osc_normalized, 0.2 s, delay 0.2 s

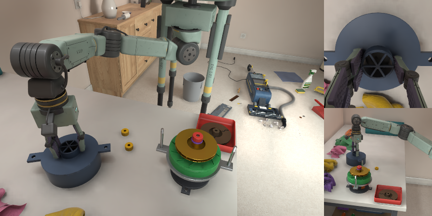R 838 -163 81, 0 0 -100, -52 85 0, 50. Base. Camera 1104 176 489, -77 -23 -59, -32 95 4

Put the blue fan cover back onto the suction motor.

[-0.031, 0.102, 0.223, 0.002, 0.001, -0.074, 0.32, 0.000, 0.000, 0.000]
